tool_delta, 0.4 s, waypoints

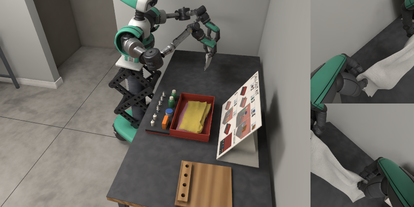R 306 766 1432, 3 100 8, 99 -2 -10, 0, tips 15 45 123, 22 56 126, 4 55 125, -13 50 122, -28 51 109. L 359 765 1605, -2 100 -10, -90 3 43, 0, tips 16 -43 122, 22 -57 125, 5 -56 124, -12 -52 121, -28 -54 109. Base. Camera 975, -3 63 78, 100 5 0

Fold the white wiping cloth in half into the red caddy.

R495499500500501500500t503520491i498484494m500493497r500500500l500500500 L505499500500499500500t501482491i498513495m500505498r500500500l500500500 B497412502
